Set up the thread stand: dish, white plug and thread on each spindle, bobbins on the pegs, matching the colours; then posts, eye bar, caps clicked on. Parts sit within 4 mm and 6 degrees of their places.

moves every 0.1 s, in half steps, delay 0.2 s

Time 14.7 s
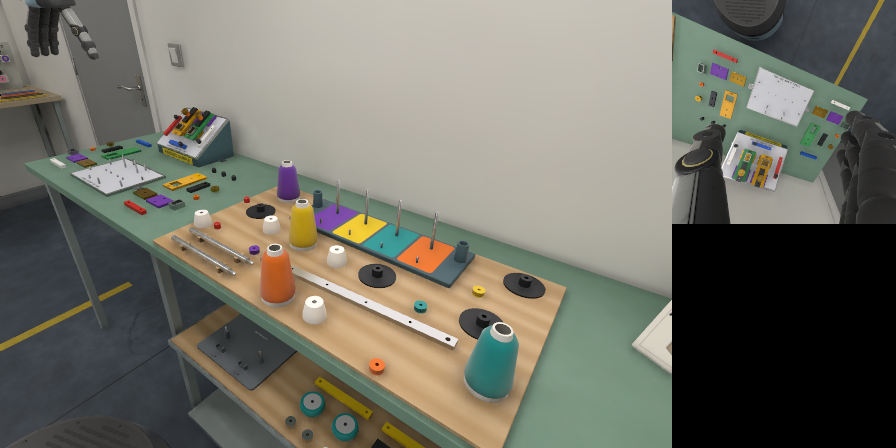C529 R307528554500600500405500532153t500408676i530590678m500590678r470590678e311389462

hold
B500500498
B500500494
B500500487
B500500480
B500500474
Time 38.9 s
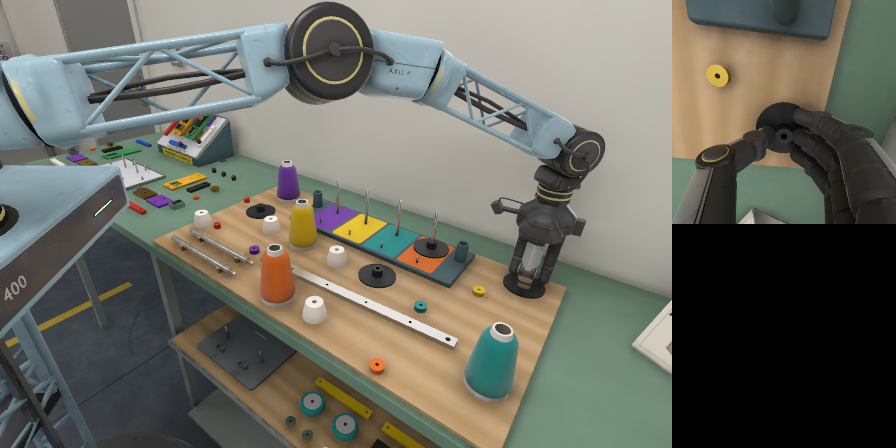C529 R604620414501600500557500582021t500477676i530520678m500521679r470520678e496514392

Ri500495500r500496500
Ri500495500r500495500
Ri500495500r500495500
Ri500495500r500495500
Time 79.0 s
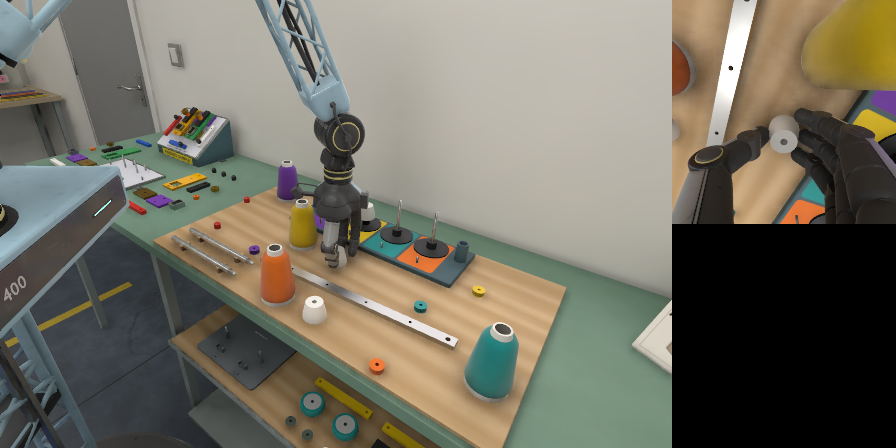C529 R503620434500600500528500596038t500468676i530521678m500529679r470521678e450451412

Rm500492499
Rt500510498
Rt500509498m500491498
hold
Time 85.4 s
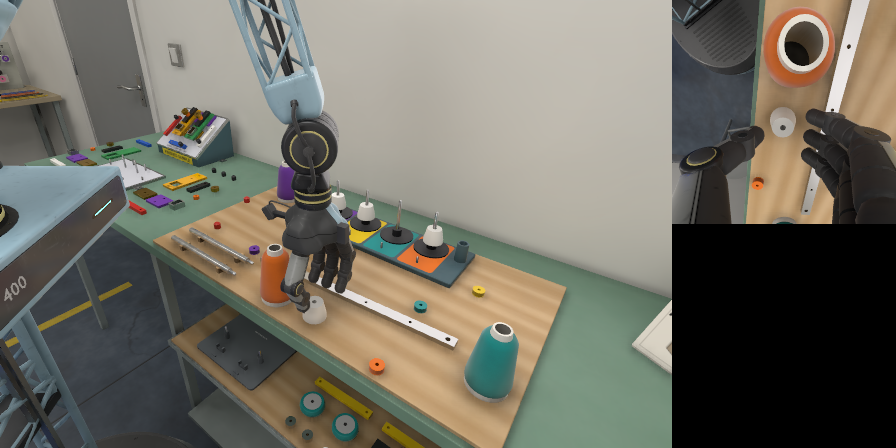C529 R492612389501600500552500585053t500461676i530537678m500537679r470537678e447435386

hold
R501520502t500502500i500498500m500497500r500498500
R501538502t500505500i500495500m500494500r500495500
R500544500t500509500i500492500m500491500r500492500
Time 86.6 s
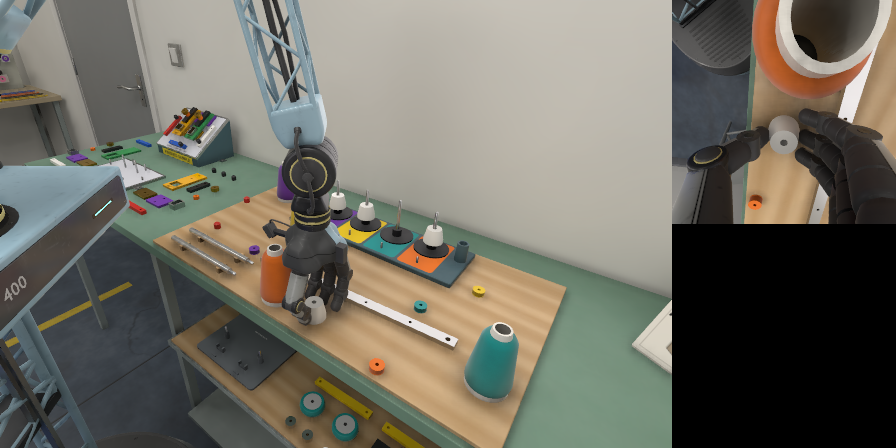C529 R492620389501600500553500585037t500470675i530527677m500529678r470527677e455442387

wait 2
R512480516
R525458536
R542444561500498500500
R552444576500496500500e458490550
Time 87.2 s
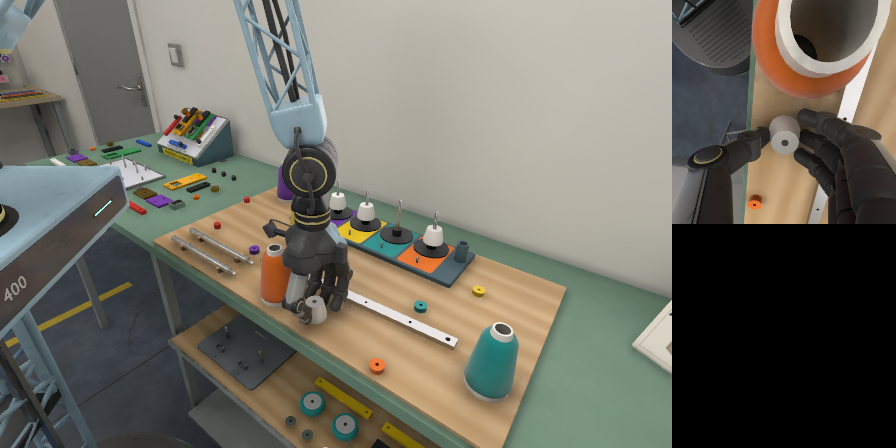C529 R493619390501600500553500585037t500470675i530526677m500530679r470526677e455441387

R560448585
R559452588500498500500
R561454587500496500500m500491498
R562456586
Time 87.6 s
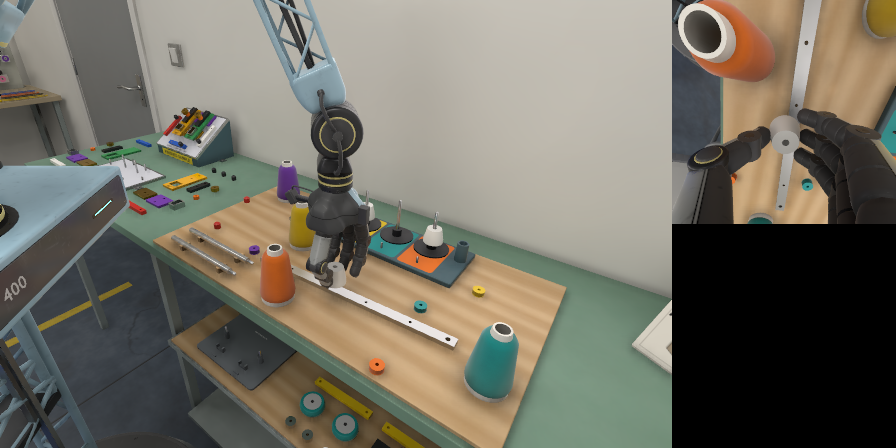C529 R503608404501600500551500586036t500471675i530526677m500530679r470526677e446438396

R562456589500496500500
R562456589
R562458589502496499500
R562458589e503526536
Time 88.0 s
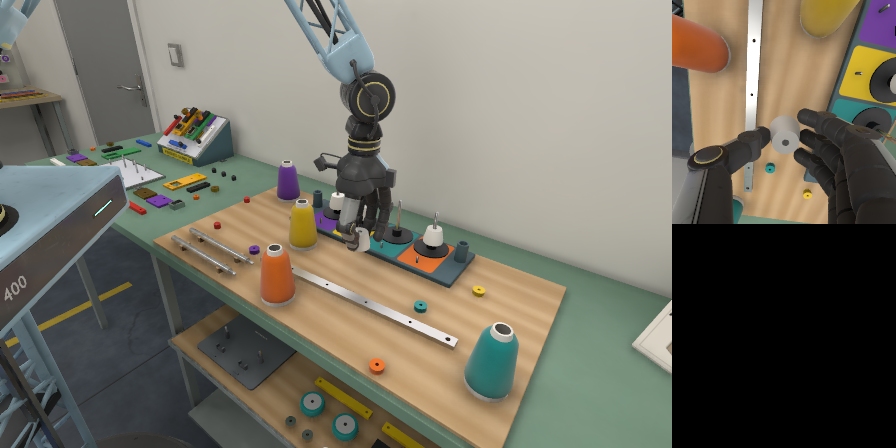C529 R516599422500600500549500587036t500471675i530526677m500530679r470526677e444441404

R562460589501496497500
R560464590
R561474587502496499500
R557486580
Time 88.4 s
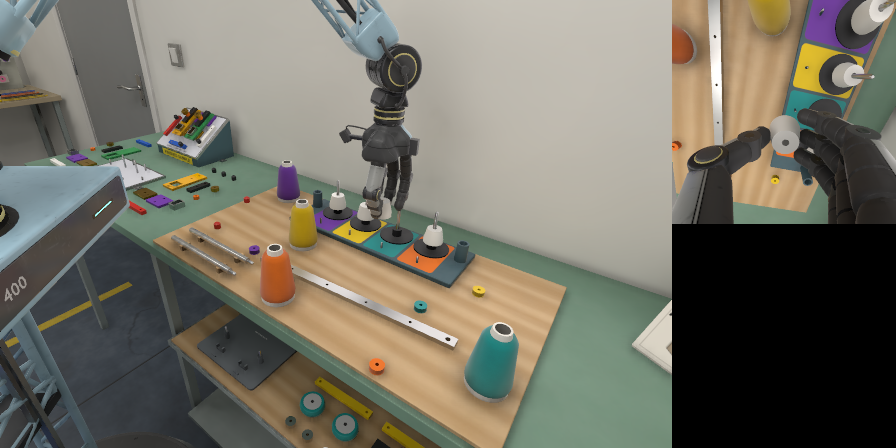C529 R529590440500600500547500588036t500471675i530526677m500530679r470526677e445446411

R540508557500498500500
R523522533
R509520511
hold
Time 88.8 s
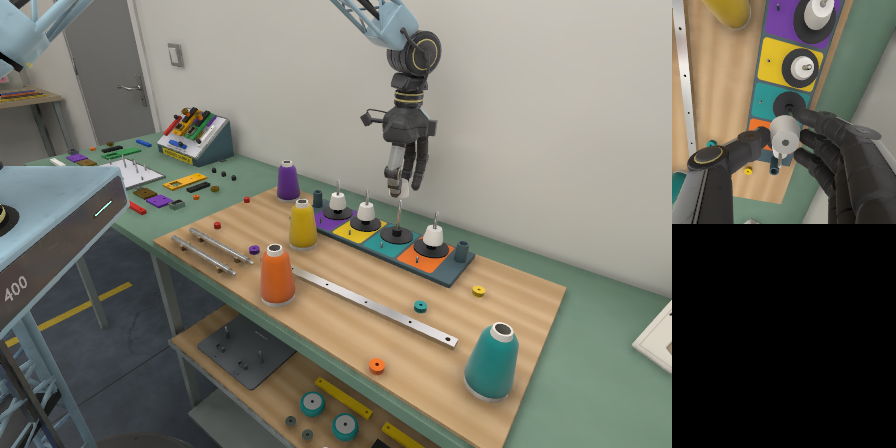C529 R540587457500600499545500589036t500471675i530526677m500530679r470526677e451455417

hold
R497500499502500499500
R499500498
hold
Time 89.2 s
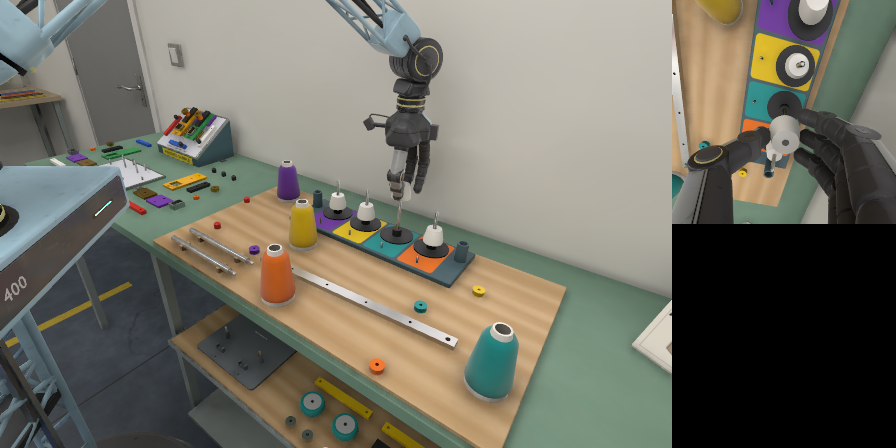C529 R541590458501600499545500589036t500471675i530526677m500530679r470526677e452458419

hold
hold
R500512500503500498500
R500526500504498495500
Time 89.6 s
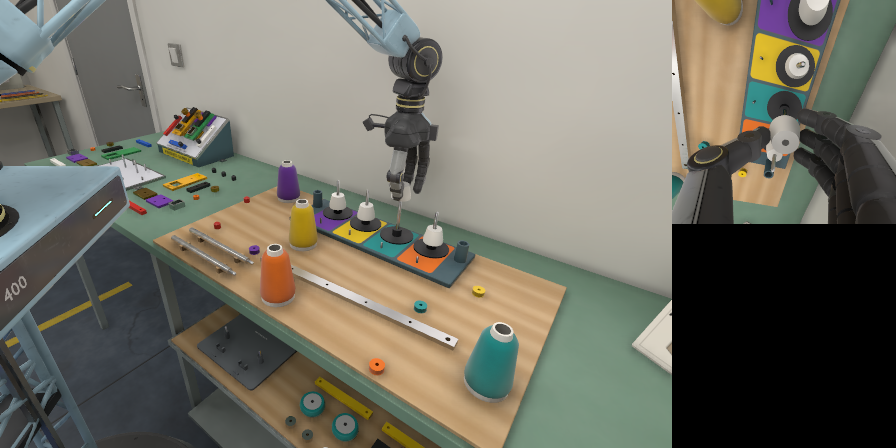C529 R541590458501600500545500589036t500471675i530526677m500530679r470526677e452457418

R500542500
R498552501502500499500
R500570500e519534516
R501576497t500504499m500493498e522540520
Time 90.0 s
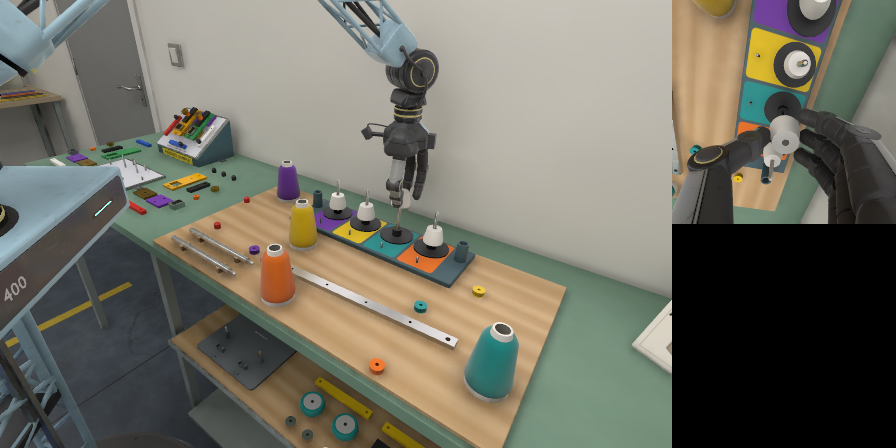C529 R541596458503600502544497590036t500471675i530526677m500530679r470526677e453459418

R500564500t500501500m500498500
R500542500t500499500m500501500
R499518498i500501500r500501500
Rt500499500i500502500m500501500r500502500
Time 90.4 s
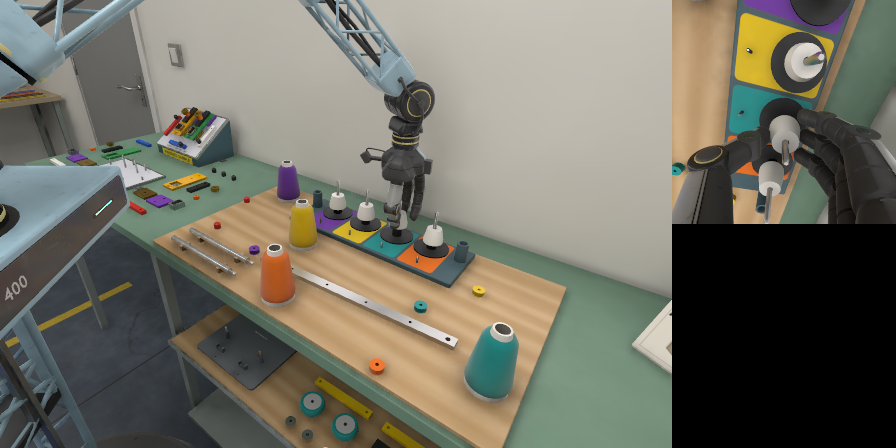C529 R541610458503600502545497589038t500470675i530526677m500531679r470526677e457466422

Rt500499500m500501500
Rt500497500i500504500m500503500r500504500
Rt500494500i500507500m500505499r500506500
Ri500507501m500503499r500506501
Rt500496500r500505501
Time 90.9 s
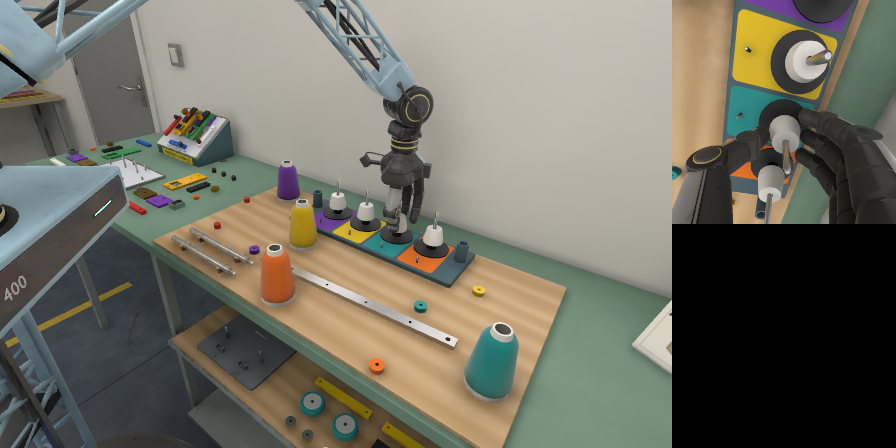C529 R541611458503600502545497589041t500468675i530528677m500533679r470528677e458467422

hold
R502496499t500498500i500502500m500501500r500503500
R502472496t500495500i500505500m500504500r500506500
R502442492t500491500i500509500m500508500r500508500
